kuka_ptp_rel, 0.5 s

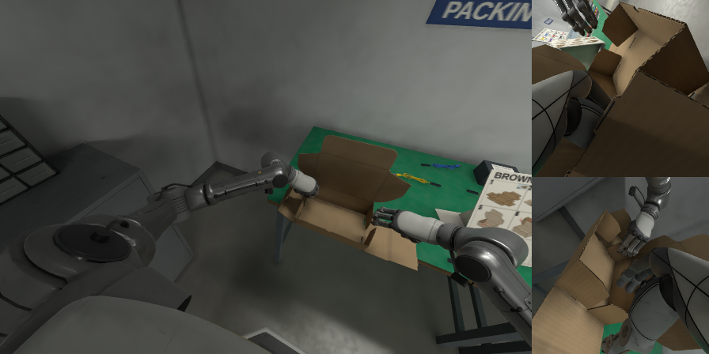R joints 21 48 -30 121 62 -51 -44, 594 -174 916, 48 13 -87, 7 98 18, 75, tips 11 5 134, 25 96 135, 7 96 135, -11 97 131. L joints 33 38 -41 103 62 -51 -51, 660 115 857, 45 -8 -89, -1 100 -10, 0, tips 17 -42 133, 21 -55 134, 5 -54 135, -12 -54 131. Torso joints 770. Base. Head 27 45. Camera 127 36 1471, 63 32 -71, 45 -89 0

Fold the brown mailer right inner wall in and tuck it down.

R: PTP_REL {A1 -4.46, A2 5.95, A3 12.13, A4 -14.78, A5 36.20, A6 -4.84, A7 -11.71}
L: PTP_REL {A1 -0.06, A2 -0.05, A3 -0.04, A4 -0.10, A5 -0.03, A6 0.10, A7 -0.10}
L: SET_thumb({thumb_x -2.0, thumb_y 0.0, thumb_z -0.3})
SET_torso({t1 1.2})
